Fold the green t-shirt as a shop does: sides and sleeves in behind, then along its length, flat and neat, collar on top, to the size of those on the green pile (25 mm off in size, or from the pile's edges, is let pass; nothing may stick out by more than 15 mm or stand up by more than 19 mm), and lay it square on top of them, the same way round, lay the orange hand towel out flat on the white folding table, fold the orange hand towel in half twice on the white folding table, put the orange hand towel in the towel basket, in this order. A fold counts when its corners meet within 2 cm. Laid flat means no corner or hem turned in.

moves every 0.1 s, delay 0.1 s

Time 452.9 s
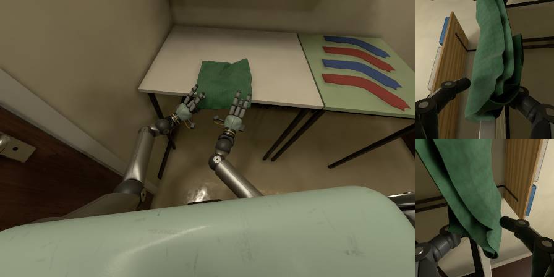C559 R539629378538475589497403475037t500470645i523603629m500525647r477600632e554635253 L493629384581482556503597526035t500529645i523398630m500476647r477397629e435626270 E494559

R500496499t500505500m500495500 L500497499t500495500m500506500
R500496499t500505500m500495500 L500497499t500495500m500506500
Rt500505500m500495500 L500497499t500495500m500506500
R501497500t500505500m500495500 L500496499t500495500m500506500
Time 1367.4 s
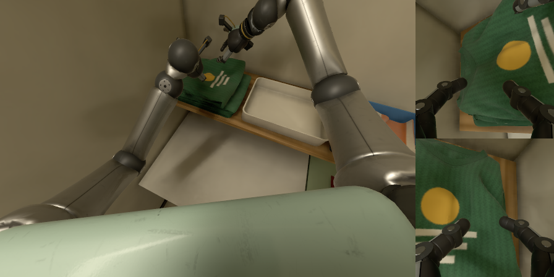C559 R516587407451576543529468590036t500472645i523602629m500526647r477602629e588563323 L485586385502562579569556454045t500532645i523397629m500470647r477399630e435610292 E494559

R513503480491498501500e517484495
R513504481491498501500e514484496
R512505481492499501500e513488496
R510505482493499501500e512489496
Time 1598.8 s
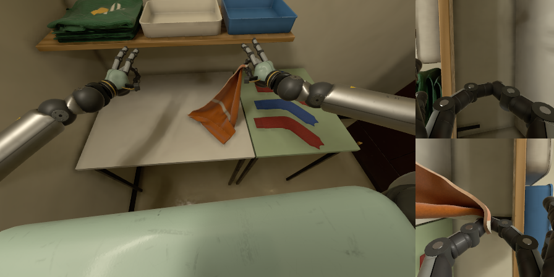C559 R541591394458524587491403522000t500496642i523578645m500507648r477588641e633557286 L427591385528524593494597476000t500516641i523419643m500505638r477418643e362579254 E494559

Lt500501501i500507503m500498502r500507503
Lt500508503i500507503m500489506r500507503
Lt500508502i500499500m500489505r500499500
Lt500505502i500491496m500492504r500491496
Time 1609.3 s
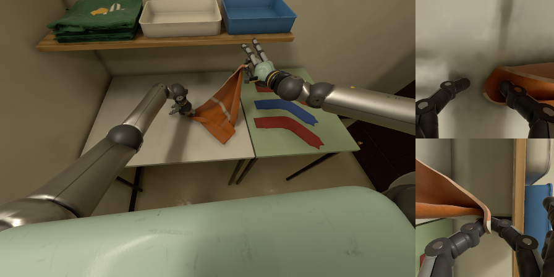C559 R540591393458524587491403522000t500496642i523578645m500507648r477588641e633557286 L468671398507596526597500477036t500528645i523397629m500474647r477398629e436594304 E494559

Lt500500499
hold
L500500498t500495500m500504500
L501500497t500495500m500505500
L502500497m500505500
L501500497t500495500m500505500
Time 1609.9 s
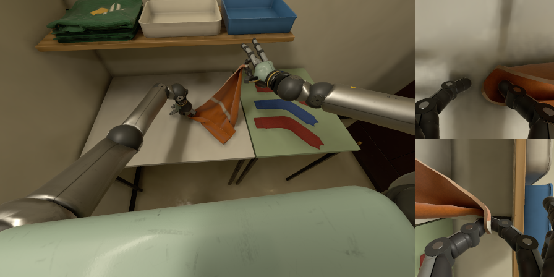C559 R540591393458524587491403522000t500496642i523578645m500507648r477588641e633557286 L468671398507596526597500477030t500525645i523397629m500477647r477398629e436595304 E494559

L501500497501500501500t500495500m500505500
L501500497501500502500t500495500m500505500
L502500496501500503500t500495500m500505500
L502500496501500503500t500495500m500505500
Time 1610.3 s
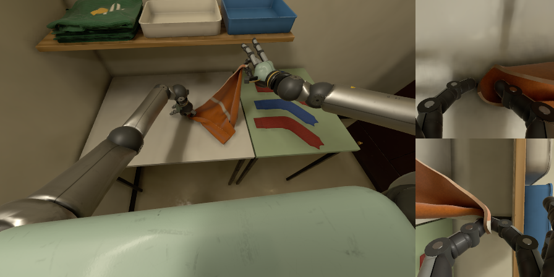C559 R540591393458524587491403522000t500496642i523578645m500507648r477588641e633557286 L469671397505596527597502477020t500520645i523397629m500482647r477398629e436596303 E494559

L502500497501500503500t500495500m500505500
L502501498501500503500t500496500m500505500
L502501498500500504500t500496500m500505500
L501501498500500504500t500496501m500505500
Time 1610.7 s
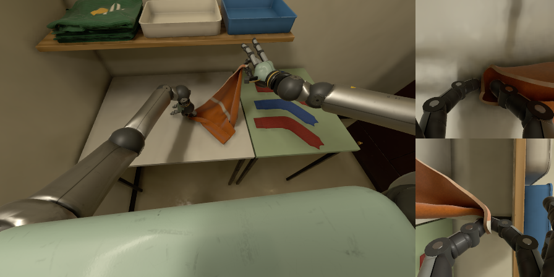C559 R540591393458524587491403522000t500496642i523578645m500507648r477588641e633557286 L471671397501596529597506477009t500514644i523397629m500488647r477398629e438596303 E494559

L501502498501500503500t500496501m500505500
L501502497501500503500t500496501m500506500
L500502497501500503500t500496500m500506499
Lt500495500m500507499
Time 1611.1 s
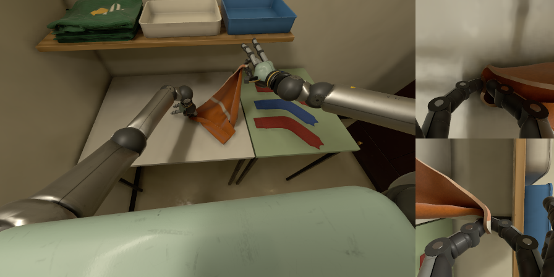C559 R540591393458524587491403522000t500496642i523578645m500507648r477588641e632557286 L472671397496595530597511477002t500510645i523397629m500491648r477398629e438597303 E494559

L499502498t500499499m500504498
Lt500487494i500503503m500523488r500503503
Lt500475485i500506505m500539473r500505504
Lt500467478i500506505m500548460r500506505
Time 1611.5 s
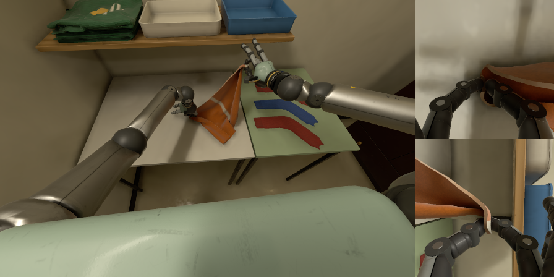C559 R540591393458524587491403522000t500496642i523578645m500507648r477588641e632557286 L472671397496595530597512477000t500509645i523398630m500492648r477398630e439597303 E494559

Li500506505r500506505
L498501498i500506505r500506505
Lt500472481i500506505m500542464r500507505
Li500507505r500507505
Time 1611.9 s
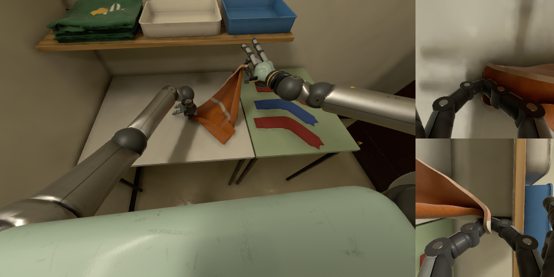C559 R540591393458524587491403522000t500496642i523578645m500507648r477588641e632557286 L472671396495595530597512477000t500505643i523405636m500497646r477405636e439597303 E494559

Lr500507504
Lr500507504
Li500502501r500507504
Li500503502r500507504
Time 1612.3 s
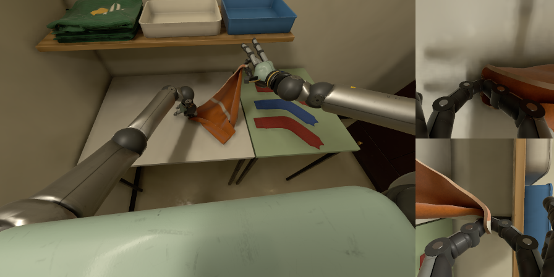C559 R540591393458524587491403522000t500496642i523578645m500507648r477588641e633557286 L472671396495595530597512477000t500505643i523411640m500496646r477413641e439597303 E494559

Lr500506503
Li500503502
Li500501500
R499499499 Lr500502501
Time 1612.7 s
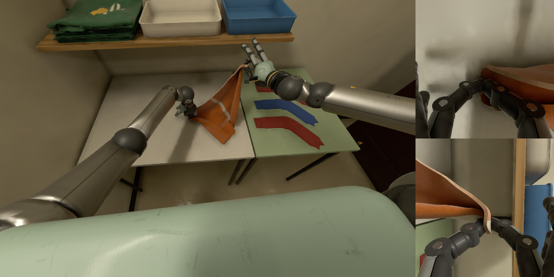C559 R540591393458524587491403522000t500496642i523578645m500507648r477588641e633557286 L472671396495595530597512477000t500505643i523415642m500496646r477421645e439597303 E494559

hold
Li500503501
L499499499i500505502
L499497499i500505503
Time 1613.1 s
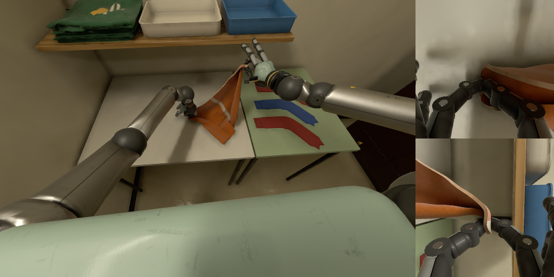C559 R540591393458524587491403522000t500496642i523578645m500507648r477588641e632557286 L472671396495595530597512477000t500505643i523417643m500496647r477422645e439597303 E494559

L499494498i500505502
L499492498m500544462
L499491499
L499491499
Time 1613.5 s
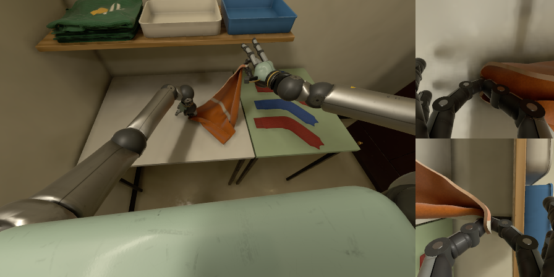C559 R540591393458524587491403522000t500496642i523578645m500507648r477588641e633557286 L472669396495595530597512477000t500505643i523422645m500495647r477422645e438597302 E494559

L500491499
hold
hold
L499499498
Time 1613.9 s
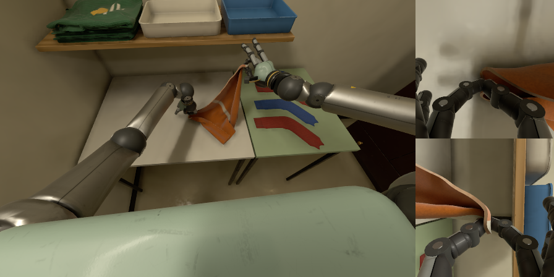C559 R540591393458524587491403522000t500496642i523578645m500507648r477588641e633557286 L472667396495595530597512477000t500505643i523422645m500495647r477422645e438597303 E494559

hold
hold
hold
L493491496501503501500
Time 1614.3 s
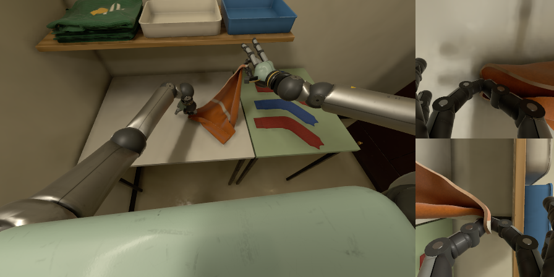C559 R540591393458524587491403522000t500496642i523578645m500507648r477588641e633557286 L472666396495595530597512477000t500505643i523422645m500495647r477422645e438597303 E494559

L486482495502506503500
L484480494502507503500
L485481493502507503500
L485481494502507504500
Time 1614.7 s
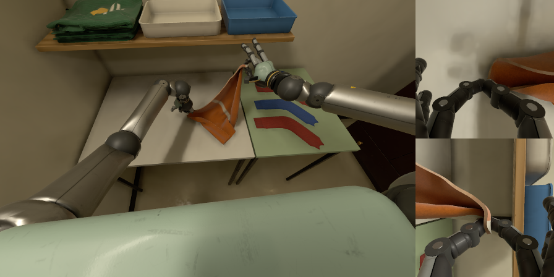C559 R540591393458524587491403522000t500496642i523578645m500507648r477588641e633557286 L466660394494594533594516469000t500505643i523422645m500495647r477422645e433599301 E494559

L485481495502507504500t500475483i500503502m500541466r500503501
L487482495502507503500t500481488i500507503m500534475r500506502
L488483495502508503500t500487491i500507503m500526482r500507503e494505496
L488484495503508504500t500493495i500507503m500518489r500507503e496508493
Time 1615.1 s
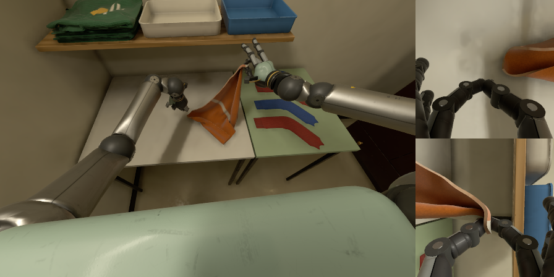C559 R541591393458524587491403522000t500496642i523578645m500507648r477588641e633557286 L460651393493592538588524459000t500506643i523427647m500495647r477427647e428602298 E494559

L489485495504508505500t500499498i500507502m500508495r500507503e497509492
L490485496504509505500t500503500i500500499m500501499r500501500e496508492
L490485496504509505500i500490496r500490496e495507493
L489486496504509505500t500502500i500484493r500484493e493505494
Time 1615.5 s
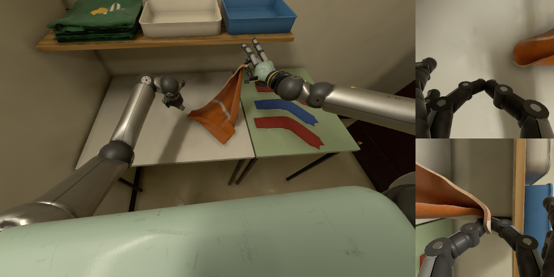C559 R541591393458524587491403522000t500496642i523578645m500507648r477588641e633557286 L456646392492590543581531450000t500509643i523431648m500495646r477431649e427605295 E494559

L489487496504509505500i500484493r500484492e492504494
L490487496504509505500t500507501i500474484m500496501r500474483e491505493
L490486496505509506500t500504501m500497501e489503494
L490487496505510506500m500498501e485500495
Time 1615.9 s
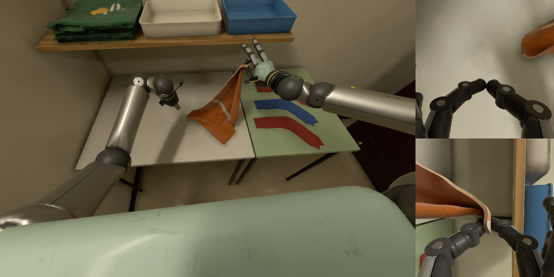C559 R541591393458524587491403522000t500496642i523578645m500507648r477588641e633557286 L452640390491586550571541442001t500512643i523407637m500493646r477407637e424608292 E494559

L490487496504510505500t500501501m500501501e482498496
L490487496504510505500t500500501m500502500e481496497
L491487496505511506500t500499501e480497496
L490486496505511506500t500498501e479496495
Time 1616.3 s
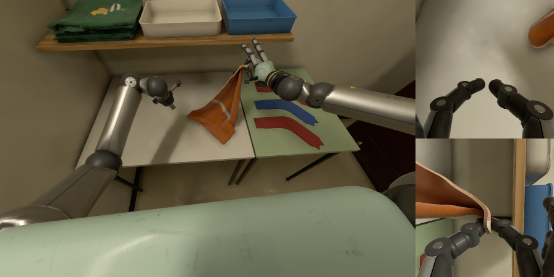C559 R541591393458524587491403522000t500496642i523578645m500507648r477588641e633557286 L448635389492582557557551436003t500514644i523398630m500493647r477398629e417608289 E494559

L490486496505510506500t500497500m500501499
L491485497505510505500t500496500m500501500
L490485497505511505500t500496500m500501500
L490484496505511506500t500496500m500501500
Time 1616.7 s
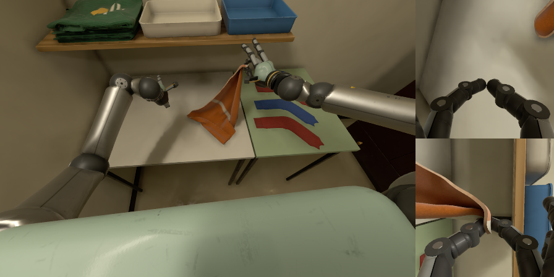C559 R541591393458524587491403522000t500496642i523578645m500507648r477588641e633557286 L444629389494576564542560432000t500511645i523398630m500494647r477398629e408607287 E494559

L490484496505510506500t500495500m500502500
L490484497506509504500t500494497m500511495r500501501
L490483497508508503500t500482490i500503502m500529482r500505504
L490483496509508503500t500486493i500506505m500523487r500506505
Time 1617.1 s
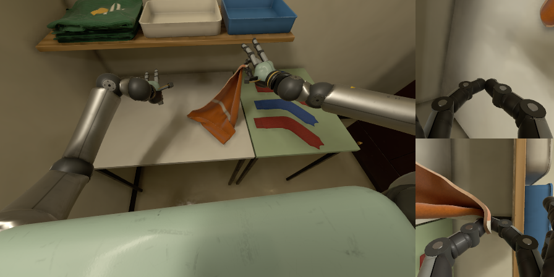C559 R541591393458524587491403522000t500496642i523578645m500507648r477588641e633557286 L440621388499569573525571434000t500508644i523398630m500496646r477399630e396604281 E494559

L491483495509507502500t500494497i500506505m500512494r500506505
L491482496510507502500t500500499i500506505m500504498r500506505
L492482497510507502500i500506505m500504498r500506505
L492482497509507502500i500506504r500507505
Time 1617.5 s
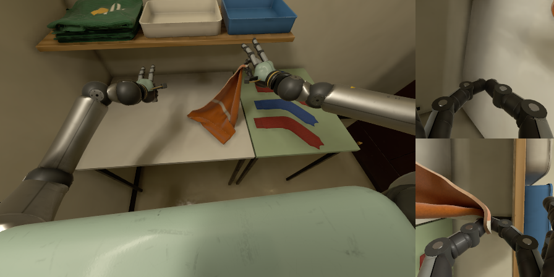C559 R541591393458524587491403522000t500496642i523578645m500507648r477588641e633557286 L437614387504559580516579441000t500509644i523405635m500495646r477405635e388602275 E494559

L492482497509507502500i500502501m500504498r500502501
L491483497509506502500t500498499i500499499r500498499
L492483496509506502500i500501500r500499499
L493483497508506502500m500503498r500501500e485491486
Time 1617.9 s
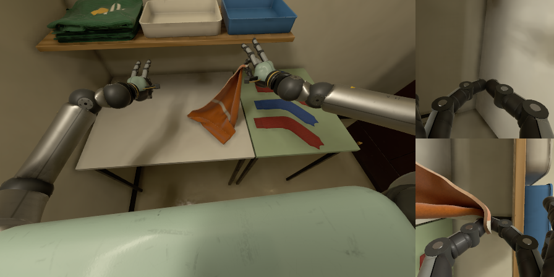C559 R541591394458524587491403522000t500496642i523578645m500507648r477588641e633557286 L434607386510549587508587451000t500510644i523408637m500496646r477407637e380599267 E494559

L493484497508506502500i500502501r500501500
L493483498508506502500r500501500
L494484497507506502500
L494484497507506501500
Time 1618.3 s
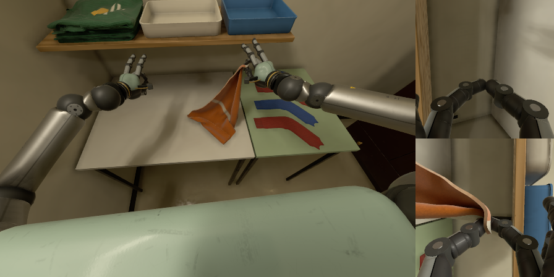C559 R541591394458524587491403522000t500496642i523578645m500507648r477588641e633557286 L431599385517538591500592462000t500510644i523410638m500495646r477409638e373595260 E494559

L494484498507505501500
L494484498507505502500
L494485498507505502500
L497491498
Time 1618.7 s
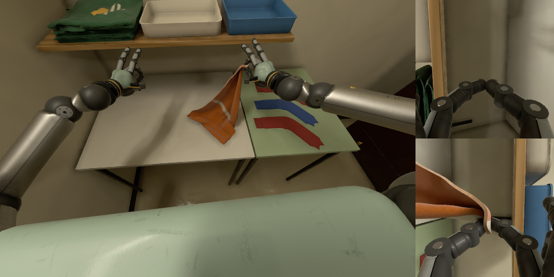C559 R541591394458524587491403522000t500496642i523578645m500507648r477588641e633557286 L428592385524529593495596471000t500510644i523410638m500495646r477410638e370593256 E494559

L499496498502501500500
L500499499
hold
hold
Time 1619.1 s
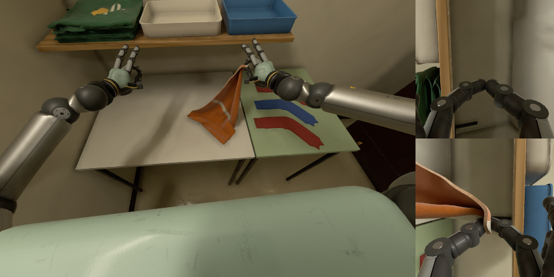C559 R541591394458524587491403522000t500496642i523578645m500507648r477588641e633557286 L428591385524527593495596473000t500510644i523410638m500495646r477410638e369593255 E494559

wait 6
L504508498496498499500t500499499i500499500m500503499
L509517498492495498500t500505500i500496498m500496500r500497498
L511520498490494497500t500515501i500492494m500483501r500492494
L511520499490494497500t500522501i500490492m500475501r500489492
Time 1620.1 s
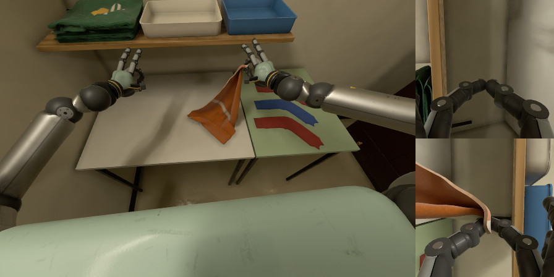C559 R541591394458524588491403522000t500496642i523578645m500507648r477588641e633557287 L430595385522532592498594467000t500510644i523408638m500495646r477409638e371594257 E494559

L511521499490494498500m500478501r500490493
L511522499490494498500t500512500
L511521499489493497500m500495500
L512522499488493497500t500502500i500499499
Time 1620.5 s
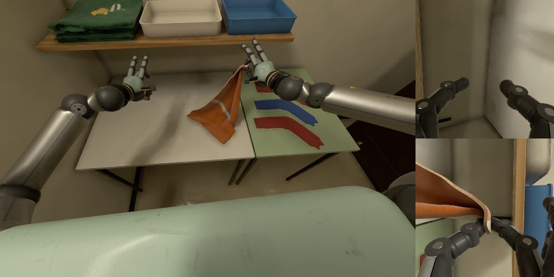C559 R541591394458524587491403522000t500496642i523578645m500507648r477588641e633557286 L435606385515547587506588452042t500531645i523398630m500471647r477397629e378599265 E494559

L512521500488493497500
L512522500488493497500e521505524
L512521500488492497500t500499500m500501499e523504526
L512521500488492496500
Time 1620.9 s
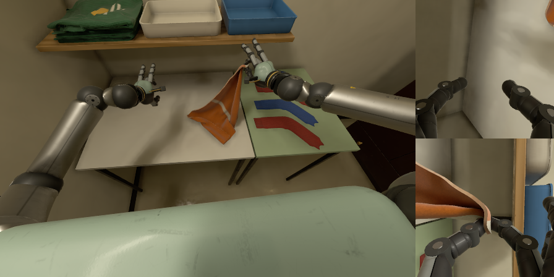C559 R541591394458524588491403522000t500496642i523578645m500507648r477588641e633557286 L440617385508561579516577438044t500532645i523398629m500470647r477397629e387601275 E494559

L513521500488491495500
L513520500489490495500
L514521500491489494500
L514520501492487493500
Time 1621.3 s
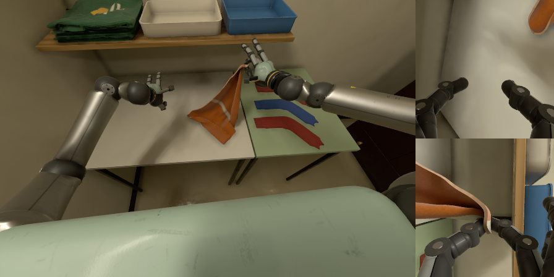C559 R541591393458524588491403522000t500496642i523578645m500507648r477588641e633557286 L445625385504572569529566430042t500531645i523398629m500471646r477397629e396603282 E494559

L513520501493487492500
L513519502493487492500
L512520502493486493500
L512519503493487493500
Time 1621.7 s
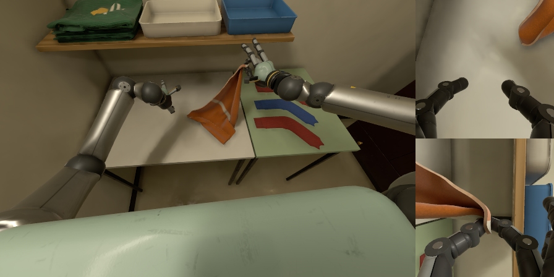C559 R541591393458524588491403522000t500496642i523578645m500507648r477588641e633557286 L452636386500580560552551431042t500531645i523398629m500471646r477397629e410607287 E494559

L512518503493487493500
L511517503494487493500
L511516503494488493500
L510515503494488493500
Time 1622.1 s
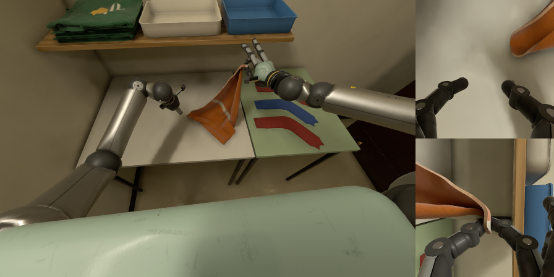C559 R541591393458524588491403522000t500496642i523578645m500507648r477588641e633557286 L457645388498586551569538439042t500531645i523398629m500471646r477397629e420608290 E494559

L510513503495488493500
L510513503495488493500
L509512503494489494500
L509511503495490494500
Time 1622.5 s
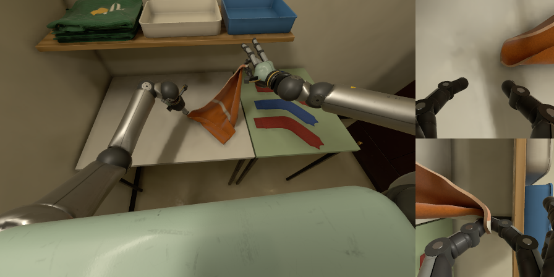C559 R541591393458524587491403522000t500496642i523578645m500507648r477588641e633557286 L461650390499590544582526448042t500531645i523398629m500471646r477397629e426608292 E494559

L509510504495490494500e510492509
L508509504495490494500e509490510
L507508504496491494500
L507508503496491495500
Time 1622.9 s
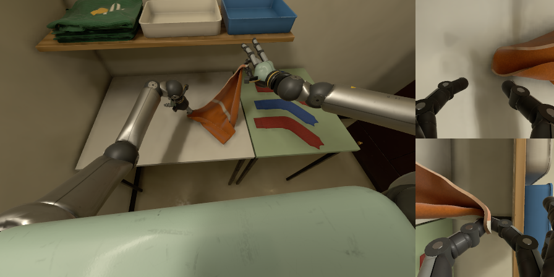C559 R541591393458524588491403522000t500496642i523578645m500507648r477588641e633557286 L465655392501593536591514460042t500531645i523398629m500471646r477397629e431605296 E494559

L506507503495491495500
L506506503496492495500
L504503502498495497500
hold
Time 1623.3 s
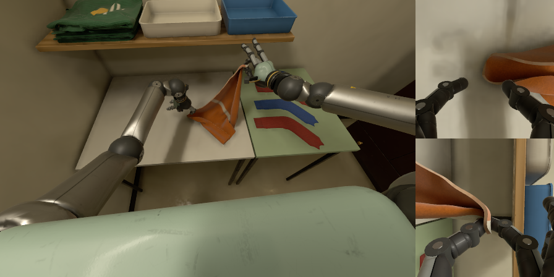C559 R540591393458524587491403522000t500496642i523578645m500507648r477588641e633557286 L468659394504595529596505471042t500531645i523398629m500471646r477397629e435602299 E494559

L499499498
hold
hold
hold
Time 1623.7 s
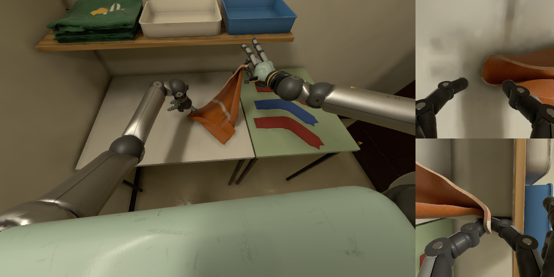C559 R540591393458524587491403522000t500496642i523578645m500507648r477588641e633557286 L469660394504596529596504473042t500531645i523398629m500471646r477397629e436602299 E494559

L499499499
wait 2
L499500499500499500500
L499502500499498500500
L499503500499497500500
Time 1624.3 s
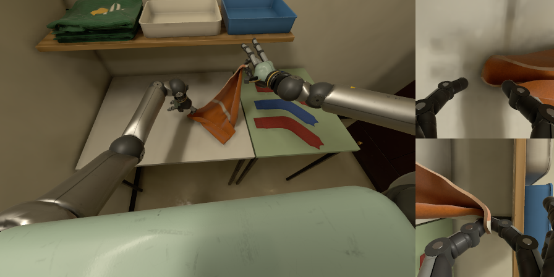C559 R540591393458524587491403522000t500496642i523578645m500507648r477588641e633557286 L468660394504596529596504474042t500531645i523398629m500471646r477397629e436602299 E494559

L499504500499497500500
L499505500499498501500
L500504501499498501500
L500504501499497500500
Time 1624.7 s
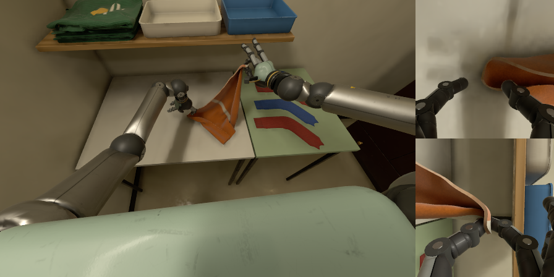C559 R540591393458524587491403522000t500496642i523578645m500507648r477588641e633557286 L468663395502596527597504478042t500531645i523398629m500471646r477397629e437600300 E494559

L499504500499497500500
L499505499499498500500
L499504499499498501500
L500504499
